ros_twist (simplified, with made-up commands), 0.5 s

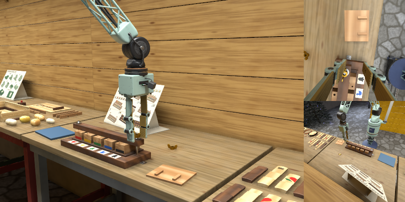R 798 -249 973, 0 1 -100, -100 -1 0, 58. Base. Camera -5 -1063 1306, 73 66 -17, 67 -74 -1

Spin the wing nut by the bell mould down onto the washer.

twist: {linear: {x: -0.054, y: 0.071, z: -0.001}, angular: {x: 0.01, y: 0.00, z: 0.34}}
gripper: {position: 0.058}
cmd_vel: {linear: {x: 0.000, y: 0.000}, angular: {z: 0.000}}
